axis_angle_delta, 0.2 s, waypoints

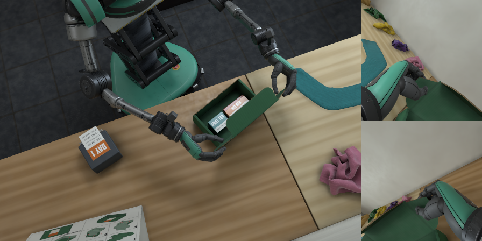R 758 -128 985, 47 85 -23, 88 -48 -1, 14, tips 15 31 124, 21 62 125, 4 59 125, -12 62 121, -28 61 110. L 741 165 986, 61 -76 -23, -78 -62 1, 15, tips 15 -29 124, 21 -59 126, 4 -59 125, -12 -62 121, -28 -61 110. Base. Camera 991 -397 2180, -30 17 -94, 61 79 -5

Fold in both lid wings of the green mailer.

right position: 0.0 0.0 -0.1; rotation: -0.13 0.53 0.84 0.1; gripper: 0.6; thumb: 0.0 0.3 0.0; index: 0.0 -0.5 0.0; middle: 0.0 -0.5 0.0; ring: 0.0 -0.4 0.0; little: 0.0 -0.6 0.0
left position: -0.1 0.1 0.0; rotation: 0.35 0.88 -0.32 0.1; gripper: 0.6; thumb: 0.0 -0.4 0.0; index: 0.0 0.6 0.0; middle: 0.0 0.5 0.0; ring: 0.0 0.4 0.0; little: 0.0 0.6 0.0
base: 0.0 0.0 0.0
